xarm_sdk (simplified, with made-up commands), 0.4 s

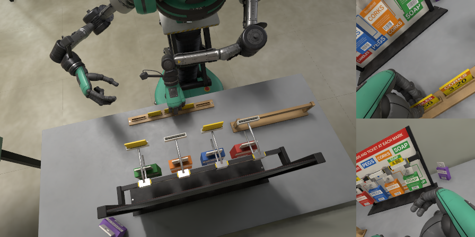R 416 -381 982, 22 85 -48, 97 -26 -2, 44, tips 15 17 124, 24 76 125, 6 76 125, -10 40 66, -22 40 59. L 439 -178 786, 0 0 -100, -100 -2 0, 0, tips 15 -38 124, 25 -52 125, 6 -53 124, -10 -40 63, -21 -40 57. Base. Camera 832 -211 1605, -38 5 -92, 21 98 -3
right.set_servo_cartesian([415.9, -381.1, 981.8, -177.6, -61.0, 72.8])
right.set_gripper_position(389)
right.move_thumb(14.7, 17.0, 124.1)
right.move_index(24.1, 76.0, 125.4)
right.move_middle(6.1, 75.8, 125.1)
right.move_ring(-9.7, 40.0, 65.6)
right.move_little(-21.8, 39.5, 59.3)
left.set_servo_cartesian([438.7, -177.7, 786.0, 179.8, 0.1, -89.1])
left.set_gripper_position(0)
left.move_thumb(15.5, -38.2, 123.9)
left.move_index(24.5, -51.8, 125.4)
left.move_middle(5.7, -52.8, 124.4)
left.move_ring(-9.8, -39.9, 63.0)
left.move_little(-20.8, -39.6, 57.1)
base.move(0.0, 0.0, 0.0)

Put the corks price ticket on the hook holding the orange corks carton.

right.set_servo_cartesian([420.9, -341.9, 948.8, -180.5, -45.0, 79.2])
right.set_gripper_position(286)
right.move_thumb(15.8, 26.2, 123.1)
right.move_index(23.1, 69.7, 124.4)
right.move_middle(6.3, 69.8, 124.1)
right.move_ring(-9.7, 40.0, 64.6)
right.move_little(-20.8, 39.5, 58.3)
left.set_servo_cartesian([439.1, -177.7, 842.8, 179.8, 0.1, -89.1])
left.move_thumb(17.4, -53.7, 117.9)
left.move_index(21.8, -42.4, 121.6)
left.move_middle(5.4, -46.9, 121.3)
left.move_ring(-9.7, -39.9, 59.1)
left.move_little(-20.7, -39.8, 54.2)
base.move(0.0, -0.2, 0.0)
